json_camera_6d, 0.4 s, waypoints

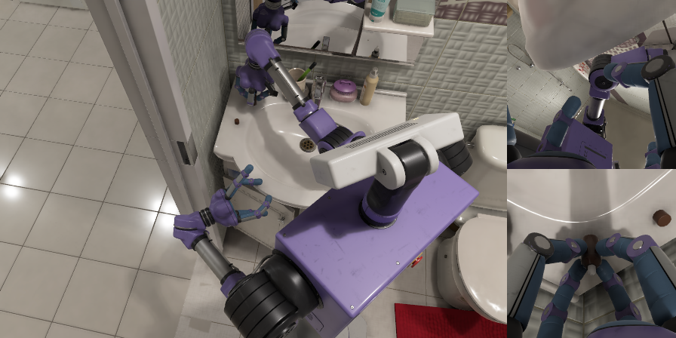R -2 -271 1505, -7 43 90, -98 -21 2, 22, tips 0 -22 179, 21 0 179, 0 19 178, -20 -1 179. L 28 71 1325, 90 -43 10, -41 -71 57, 50, tips 0 35 179, 144 0 159, 0 -35 179, -146 0 158. Camera 2085, -3 -50 -86
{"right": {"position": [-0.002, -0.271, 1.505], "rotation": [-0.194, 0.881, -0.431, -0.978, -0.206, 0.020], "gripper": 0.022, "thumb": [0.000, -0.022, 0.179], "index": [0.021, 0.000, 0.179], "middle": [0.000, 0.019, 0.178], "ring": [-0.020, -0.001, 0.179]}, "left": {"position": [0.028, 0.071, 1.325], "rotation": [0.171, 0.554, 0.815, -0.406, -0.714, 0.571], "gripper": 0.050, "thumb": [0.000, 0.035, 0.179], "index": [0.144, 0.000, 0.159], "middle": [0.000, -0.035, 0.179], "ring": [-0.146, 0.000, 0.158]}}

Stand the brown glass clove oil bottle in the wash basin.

{"right": {"position": [-0.002, -0.269, 1.508], "rotation": [-0.194, 0.882, -0.430, -0.978, -0.206, 0.019], "gripper": 0.007, "thumb": [0.000, -0.012, 0.174], "index": [0.006, -0.001, 0.171], "middle": [0.000, 0.007, 0.172], "ring": [-0.006, -0.001, 0.171]}, "left": {"position": [0.029, 0.072, 1.324], "rotation": [0.166, 0.559, 0.812, -0.406, -0.712, 0.573], "gripper": 0.051, "thumb": [0.000, 0.035, 0.179], "index": [0.146, 0.000, 0.157], "middle": [0.000, -0.035, 0.179], "ring": [-0.146, 0.000, 0.158]}}
